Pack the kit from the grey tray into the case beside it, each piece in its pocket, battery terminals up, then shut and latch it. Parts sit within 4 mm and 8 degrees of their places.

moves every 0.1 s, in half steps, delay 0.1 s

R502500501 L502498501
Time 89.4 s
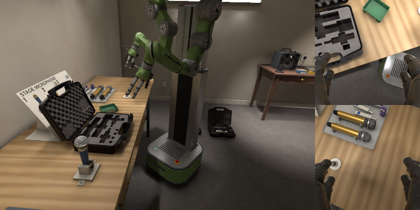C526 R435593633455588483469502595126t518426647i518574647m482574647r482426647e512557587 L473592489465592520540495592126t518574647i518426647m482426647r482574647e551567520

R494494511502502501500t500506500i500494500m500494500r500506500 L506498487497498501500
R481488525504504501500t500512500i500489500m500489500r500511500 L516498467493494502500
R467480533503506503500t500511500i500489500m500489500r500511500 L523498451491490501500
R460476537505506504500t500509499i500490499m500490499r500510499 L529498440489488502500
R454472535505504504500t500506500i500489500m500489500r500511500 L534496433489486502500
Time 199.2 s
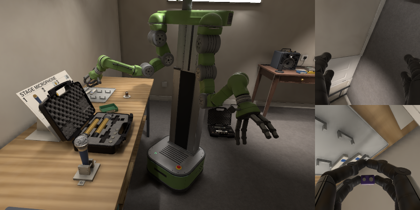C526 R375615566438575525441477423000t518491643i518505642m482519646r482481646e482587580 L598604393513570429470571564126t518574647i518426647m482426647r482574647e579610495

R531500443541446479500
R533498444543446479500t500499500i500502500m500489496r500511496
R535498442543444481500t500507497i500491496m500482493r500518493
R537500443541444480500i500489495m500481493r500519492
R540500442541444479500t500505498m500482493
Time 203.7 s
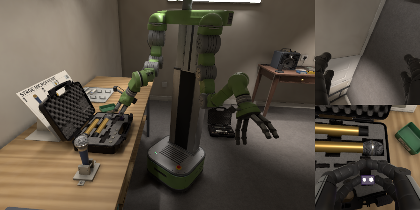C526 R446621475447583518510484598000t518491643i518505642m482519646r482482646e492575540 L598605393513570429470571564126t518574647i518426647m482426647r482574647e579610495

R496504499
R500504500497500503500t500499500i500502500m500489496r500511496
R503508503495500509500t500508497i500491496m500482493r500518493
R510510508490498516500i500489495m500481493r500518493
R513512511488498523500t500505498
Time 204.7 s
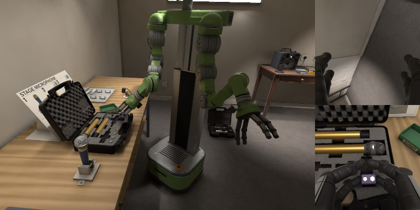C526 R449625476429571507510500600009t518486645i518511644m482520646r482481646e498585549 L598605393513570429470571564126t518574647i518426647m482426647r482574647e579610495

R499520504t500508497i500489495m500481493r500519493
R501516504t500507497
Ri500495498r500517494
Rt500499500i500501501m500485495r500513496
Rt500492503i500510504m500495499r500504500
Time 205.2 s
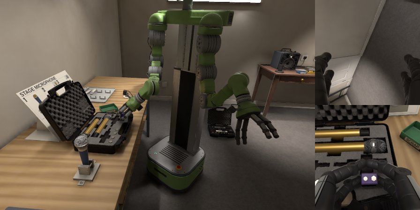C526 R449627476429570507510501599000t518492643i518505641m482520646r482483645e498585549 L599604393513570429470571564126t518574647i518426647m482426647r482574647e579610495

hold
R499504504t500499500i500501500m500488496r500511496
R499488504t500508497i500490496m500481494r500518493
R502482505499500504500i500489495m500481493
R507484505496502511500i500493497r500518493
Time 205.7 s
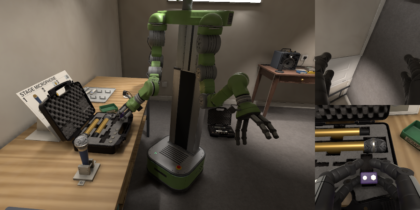C526 R448627476429570507510500600000t518490643i518506642m482519646r482482646e498585550 L598605392513570429470571564126t518574647i518426647m482426647r482574647e579610495

R507490505495504515500i500497499
R508494503494506517500t500496501i500506502m500491497r500509497
R506498502493504514500t500493503i500510504m500496499r500504499
Rt500495502i500507503m500493498r500507498
R501498504499500502500t500503499i500496499m500485495r500515495
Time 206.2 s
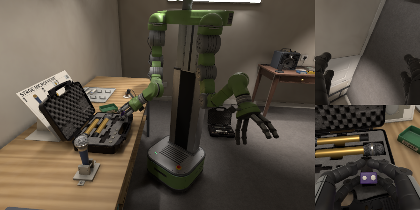C526 R450625477421561506513507599008t518487645i518511644m482520646r482481646e500587550 L598605392513570429470571564126t518574647i518426647m482426647r482574647e579610495

Rt500508497i500489495m500481493r500519493
hold
Ri500495498
Rt500498500i500502501m500487495r500513495
R498500506502500494500t500492503i500510504m500496499r500505499
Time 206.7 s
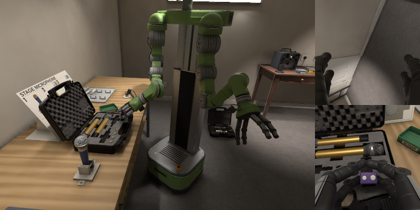C526 R450625477421561506513506599000t518491643i518505642m482519646r482482646e500587550 L598605393513570429470571564126t518574647i518426647m482426647r482574647e579610495

R498500512504500489500e494504504 Le500498500
R498500518505498487500t500499500i500501500m500489496r500511496
R496502522505498485500t500508497i500490496m500482494r500518493
R496502522506500483500t500509496i500489495m500481493r500519492
R495500520506500483500t500505498
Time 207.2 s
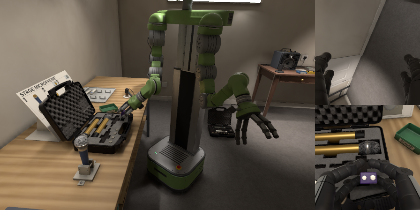C526 R450626481429570508512500599000t518491643i518505642m482519646r482482646e498587553 L598604393513570429470571564126t518574647i518426647m482426647r482574647e579610495

R495500520506500483500
R498500518505500485500t500495502i500506502m500491497r500509497
R499502515504500489500t500492503i500510504m500496499r500505499
R499506510503500491500t500495502i500507503m500493498r500508498
R498508506t500503499i500496499m500485495r500515495
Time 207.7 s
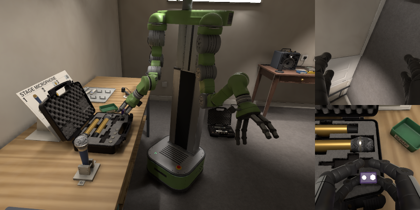C526 R449627484438577511511495599011t518485645i518512644m482520646r482481647e496586554 L598605393513570429470571564126t518574647i518426647m482426647r482574647e579610495

R499510504t500507497i500490496m500482494r500518493
Rt500502498i500496498m500487495r500512495
Rt500492502i500510503m500498499r500502499
Rt500486504i500518505m500504500r500495500
Ri500516504m500505500r500495500
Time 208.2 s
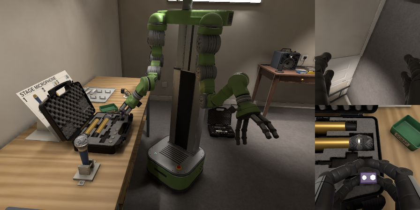C526 R449629485438578512511494599016t518482645i518515645m482520646r482480646e496586554 L598605393513570429470571564126t518574647i518426647m482426647r482574647e579610495

Rm500505500r500495500
Rt500498500m500502500r500497500
Rr500499500
hold
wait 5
R501494504498500506500t500499500i500501500
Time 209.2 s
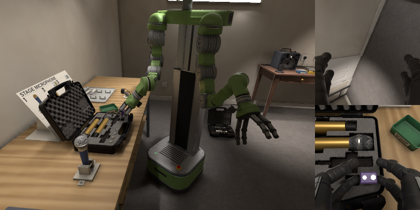C526 R449629485438578512511494599031t518476647i518524647m482524646r482475647e496586554 L598605393513570429470571564126t518574647i518426647m482426647r482574647e579610495

R502488505499500510500
R503484503499500515500
R504484501498498516500
R503484503498500516500
R503484503498500516500
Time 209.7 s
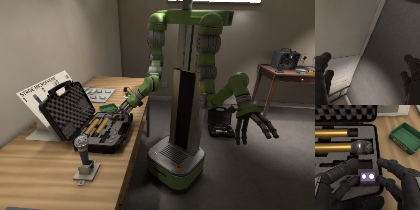C526 R450625485429570510512497599033t518475647i518525647m482524646r482475647e498587555 L598605393513570429470571564126t518574647i518426647m482426647r482574647e579610495

R503484503498500516500
R503486503498500516500
R501486503497500514500
R501488504498500512500
hold
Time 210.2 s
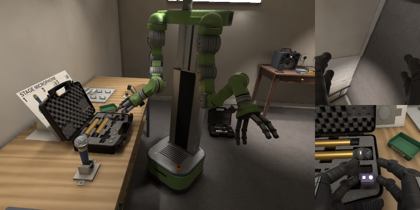C526 R450621485420560509512500599033t518475647i518525647m482524646r482475647e500588556 L598605393513570429470571564126t518574647i518426647m482426647r482574647e579610495

hold
hold
Rt500505500i500495500m500496500r500505500
hold
Rt500505500i500495500m500496500r500505500
Rt500505500i500495500m500496500r500505500
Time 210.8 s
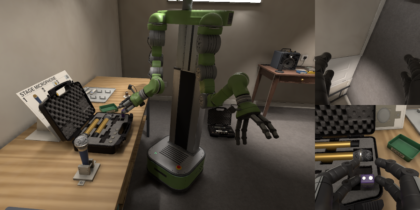C526 R450621485420559509512500599024t518480647i518520647m482521646r482480647e500588557 L598605393513570429470571564126t518574647i518426647m482426647r482574647e579610495

Rt500505500i500495500m500496500r500502500
Rt500501499i500497499m500497499r500503499
Rt500504498i500493497m500492497r500509497
Rt500507496i500488494m500485494r500516494
Rt500510496i500486494m500482493r500519493
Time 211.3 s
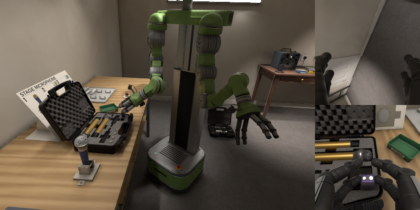C526 R450621485420559509512500599007t518487644i518511644m482519646r482481646e500588557 L598605393513570429470571564126t518574647i518426647m482426647r482574647e579610495

Rr500518493
Rt500503499i500496499
Rt500499501i500501501m500487496r500513495
Rt500493503i500510504m500497499r500504499
hold
Rt500499500i500501500m500490497r500510496
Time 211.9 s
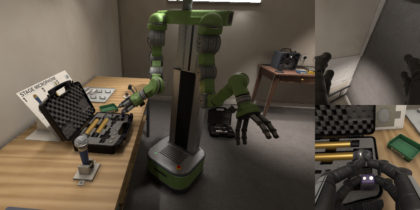C526 R450621485420559509512500599009t518486645i518512644m482520646r482481647e500588557 L598605393513570429470571564126t518574647i518426647m482426647r482574647e579610495

Rt500507497i500490496m500482494r500517493
Ri500488495m500482493r500518493
Rt500505498i500492497
Ri500497498
R500492500501500498500t500495502i500507503m500493498r500507498
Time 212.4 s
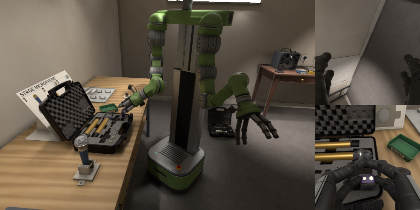C526 R450621485420559509512500599000t518491643i518504642m482519646r482482646e500588557 L598605393513570429470571564126t518574647i518426647m482426647r482574647e579610495

R498480495502500494500t500493502i500510503m500497499r500503499
R494478487506500489500t500496501i500506502m500494498r500507498
R490490480511500481500t500504498i500496498m500486495r500514495
R490502475512500477500t500508497i500489495m500482493r500518493
R488504473513500475500i500490496
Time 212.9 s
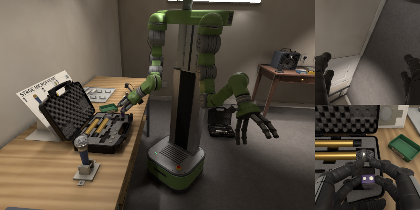C526 R448619481428568514511492599000t518491643i518506642m482519646r482482646e498583549 L598605393513570429470571564126t518574647i518426647m482426647r482574647e579610495

R490502475511500476500t500503499i500495498
R491500478510500478500t500499501i500501501m500487496r500513496
R494500487507500486500t500493503i500510504m500497499r500504499
R497498497
R499498502499500497500t500499500i500501500m500490497r500510496
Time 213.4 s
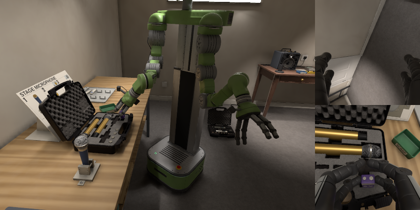C526 R447620476439576520510482598009t518486645i518511644m482520646r482481646e494577540 L598605392513570429470571564126t518574647i518426647m482426647r482574647e579610495

Rt500507497i500490496m500482494r500517493
Rt500508496i500489495r500518493
Rt500505498
R499502502
R497504497501500496500t500496502i500506503m500492498r500508498
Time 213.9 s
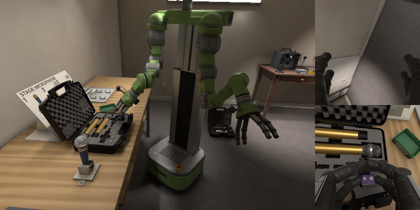C526 R447620476439577520510482598000t518492643i518504641m482519646r482482646e494577540 L598605393513570429470571564126t518574647i518426647m482426647r482574647e579610495

R497506497502500494500t500493503i500510504m500496499r500503499
R498506499m500496499
R497506501t500501500i500499500m500490497r500510497
R496502501t500508496i500489495m500483493r500518493
R494502500i500488495m500482493r500518493
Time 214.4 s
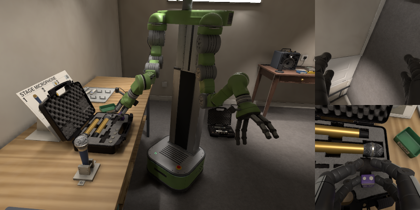C526 R446622475441578521509481598003t518489644i518508643m482519646r482482646e493577538 L598605393513570429470571564126t518574647i518426647m482426647r482574647e579610495

R494502498
R497502501496498505500t500499500i500500501m500487495r500513495
R504504506493498513500t500493503i500510504m500497499r500504499
R512506508489498519500
R517508512485498524500t500499501i500502500m500490497r500510497
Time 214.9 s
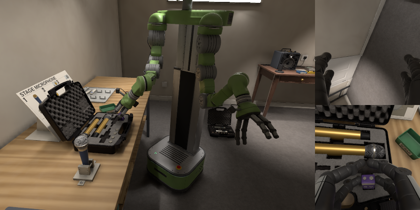C526 R446623475435574517509486599009t518486645i518511644m482520646r482482646e495580541 L598605393513570429470571564126t518574647i518426647m482426647r482574647e579610495

R519510513484498528500t500507497i500490495m500482494r500517493
R517514512484498528500t500508497r500518493
R513516511488498521500m500482494r500517493
R506520506i500497499
R501520503t500496502i500506503m500492498r500508498
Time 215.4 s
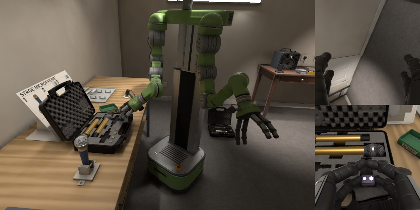C526 R449626477421561508509499600000t518492643i518505641m482519646r482482646e500587549 L598605393513570429470571564126t518574647i518426647m482426647r482574647e579610495

R499516502t500493503i500510504m500497499r500503499
R499510502m500496499
Rt500501499i500499499m500490496r500510496
Rt500508496i500489495m500482493r500517493
R501502504500500500500i500488495m500482493r500518493
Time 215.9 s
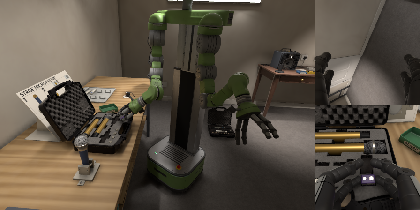C526 R449629476421561508509499600003t518489644i518509643m482519646r482482646e500588549 L598605393513570429470571564126t518574647i518426647m482426647r482574647e579610495

Ri500493497
Ri500497499
Rt500495502i500507503m500493498r500507498
Rt500494502i500508503m500494498r500506498
Rt500491503i500511504m500498500r500501500
Rt500489502i500513503m500503500r500496500
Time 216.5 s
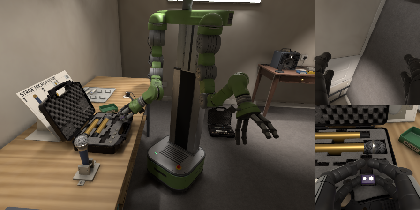C526 R449629476421561508509500600008t518487644i518511644m482520646r482481646e500588549 L598605393513570429470571564126t518574647i518426647m482426647r482574647e579610495

Rt500490502i500512503m500504501r500494501
Ri500509501m500505501r500494501
Rr500494501
Ri500502500m500505501r500494501
hold
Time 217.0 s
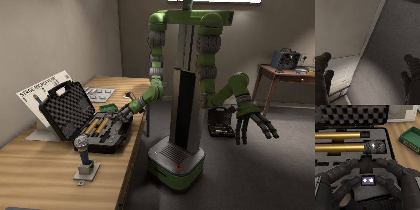C526 R450629476421561508509499600032t518476647i518524646m482523646r482477646e500588549 L598605393513570429470571564126t518574647i518426647m482426647r482574647e579610495

Rr500495501
Rm500504500
hold
R499490504
R496470505500502500500m500501501
R483458524499508497500t500504500i500495500m500496500r500504500
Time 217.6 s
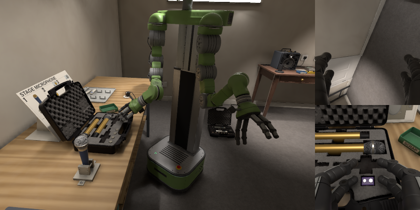C526 R449626477421561508510499600033t518476647i518525647m482528647r482472647e500587549 L598605392513570429470571564126t518574647i518426647m482426647r482574647e579610495

R466464556498518495500m500495500
R447476583498528493500m500494500r500506500
R438488597499534491500m500497499r500503499
R433498601499536491500t500506499i500492498m500492498r500508498
R432500603498536493500t500501500i500501500m500498500r500502500
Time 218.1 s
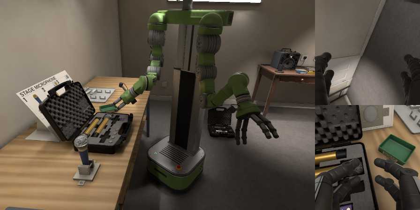C526 R436621498430567525533500594021t518481646i518518646m482520646r482480646e494587558 L598604393513570429470571564126t518574647i518426647m482426647r482574647e579610495

R434500604496536492500t500499500i500502500
R434500604496536492500
R434500604496536492500
R434500604494536492500
R432500603494536492500
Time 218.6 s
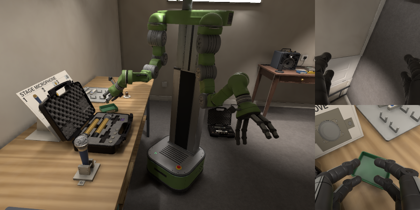C526 R419621525446573542561500579024t518480647i518520646m482520647r482480647e489586566 L598605393513570429470571564126t518574647i518426647m482426647r482574647e580610495

R431500605494536494500
R434500604493536495500
R434500604493536495500
R434498604493534495500
R431500605493534495500
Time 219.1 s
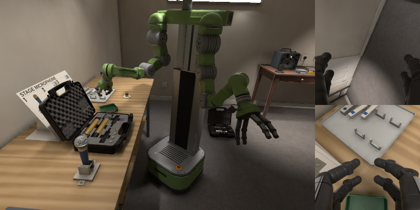C526 R401622553466579551584500555024t518480647i518520646m482520647r482480647e480585570 L598605393513570429470571564126t518574647i518426647m482426647r482574647e579610495

R431500605493534495500
R434498604492534497500
R434498604492534497500
R431500605492534499500
R431500605492534499500
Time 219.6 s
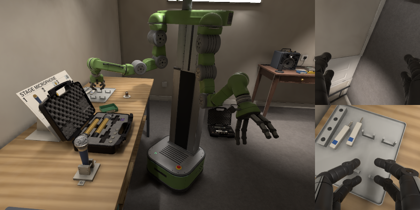C526 R384622580487584553597499526024t518480647i518520646m482520647r482480647e464580574 L598604393513570429470571564126t518574647i518426647m482426647r482574647e580610495

R433500606491534501500
R435498600491534501500
R441500596491532501500
R451504578493524502500
R467512552495516502500
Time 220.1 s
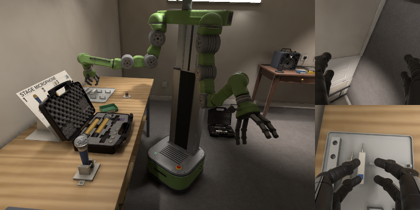C526 R368623605503588548600499496024t518480647i518520646m482520647r482480647e443572583 L598604393513570429470571564126t518574647i518426647m482426647r482574647e580610495

R482510528
R494504511499502502500
hold
R503498499
hold
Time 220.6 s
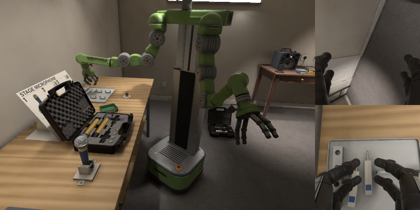C526 R366625609504589546600499492024t518480647i518520646m482520647r482480647e440571584 L598604393513570429470571564126t518574647i518426647m482426647r482574647e580610495

R503508499
R503522497
R505534498
R505542498
R503544497501502503500
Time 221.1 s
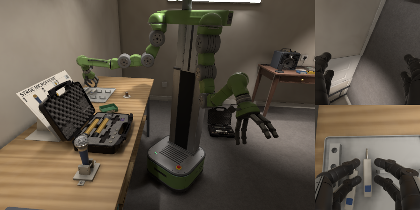C526 R366632608504588546600499493024t518480647i518520646m482520647r482480647e441573584 L598604393513570429470571564126t518574647i518426647m482426647r482574647e580610495

R503542499
R504532499
R506520500
R510512501
R513508500
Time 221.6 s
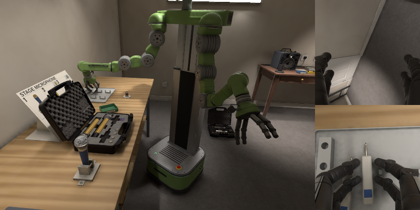C526 R367640608504588547600500492024t518480647i518520646m482520647r482480647e442577584 L598604393513570429470571564126t518574647i518426647m482426647r482574647e580610495

R511506500
hold
hold
Rt500503500i500498500m500497500r500503500
Rt500505500i500496500m500495500r500505500
Rm500495500r500505500
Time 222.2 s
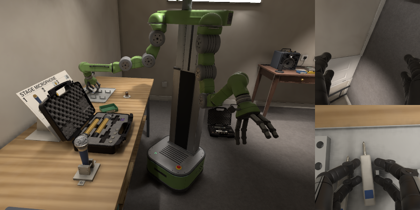C526 R369641608504588547600500492020t518483647i518519646m482518647r482482647e443578584 L598604393513570429470571564126t518574647i518426647m482426647r482574647e580610495

Rt500503500i500496500m500499500r500500499
Rt500501499i500498499m500496498r500504498
Rt500505498i500492497m500489496r500511496
Rt500510496i500486494m500482493r500518493
Rt500511495i500485493m500480491r500521491
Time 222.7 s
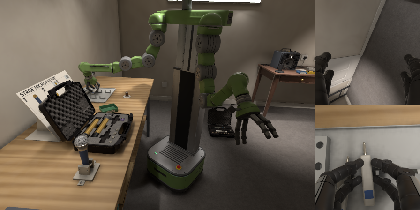C526 R369641608504588547600500492003t518490644i518509643m482516646r482483646e443578584 L598604393513570429470571564126t518574647i518426647m482426647r482574647e580610495

Ri500490496
Rt500501499i500498499m500485494r500516494
Rt500494503i500508504m500495499r500505499
Rt500494503m500496499
Rt500497502i500505502m500493498r500508498
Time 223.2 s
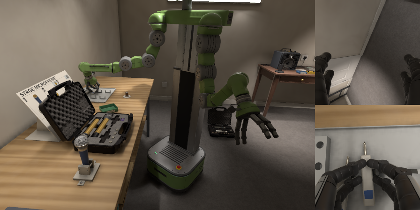C526 R369641608504588547600500492006t518489645i518510644m482517647r482482647e443577584 L598604393513570429470571564126t518574647i518426647m482426647r482574647e580610495

Rt500504498i500494497m500486494r500515494
Rt500507496i500490495m500483493r500518493
Rt500505498i500493497m500484494r500516494
Rt500502499m500485494
Rt500495502i500507503m500494498r500507498
R504498499t500494502i500508503m500495498r500505498
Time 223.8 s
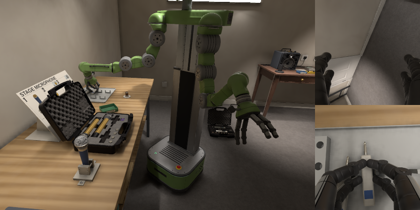C526 R369641608504588547600500492000t518492643i518506642m482516646r482483646e443577584 L598604393513570429470571564126t518574647i518426647m482426647r482574647e580610495

Rt500497502i500505502m500493498r500508498
R502498501t500504499i500495498m500486495r500514495
Rt500509496i500487495m500480492r500520492
Ri500489495
Rt500503498i500495498m500483493r500518493
